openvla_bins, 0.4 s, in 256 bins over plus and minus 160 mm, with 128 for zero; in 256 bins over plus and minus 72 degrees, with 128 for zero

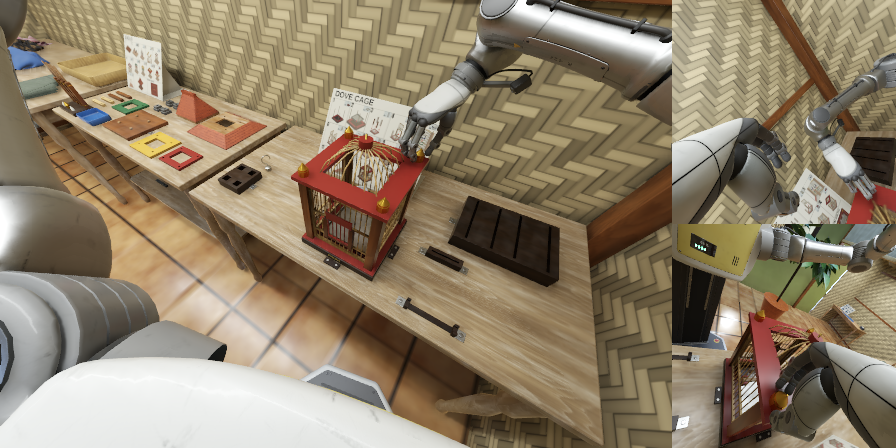R 204 -172 538, -1 63 78, -95 23 -20, 30, tips 15 28 134, 26 74 135, 7 74 135, -11 43 71. L 37 -396 335, 32 50 80, -87 49 4, 42, tips 14 -22 134, 25 -80 135, 7 -80 135, -11 -80 131. Base. Camera 584, 0 -64 -77

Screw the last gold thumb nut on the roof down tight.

127 129 129 128 124 123 73 128 128 128 128 128 128 128 128 128 128 128 128 128 128 128 128 128 128 103 128 128 128 128 128 128 128 128 128 128 128 128 128 128 128
